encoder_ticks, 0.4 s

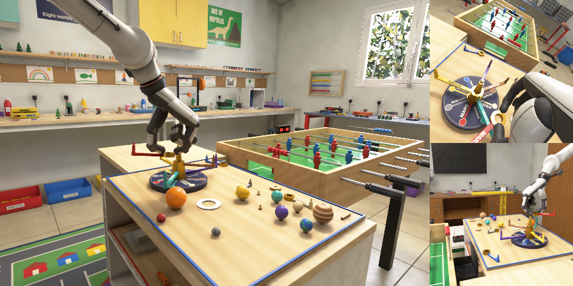R joints 8 8 118 6 30 -17, 594 -24 910, -13 13 -98, 99 -10 -14, 14, tips 24 41 155, 27 87 157, 9 64 89, -15 60 79, -31 60 72. Torso joints 452. Base. Camera 292 -677 1101, 56 80 -21, 82 -57 2
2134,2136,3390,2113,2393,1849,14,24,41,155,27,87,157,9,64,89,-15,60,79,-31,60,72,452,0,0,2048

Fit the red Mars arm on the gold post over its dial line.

2130,2211,3269,2320,2524,1376,0,28,63,144,29,68,147,9,64,89,-15,61,79,-31,60,72,452,0,0,2048
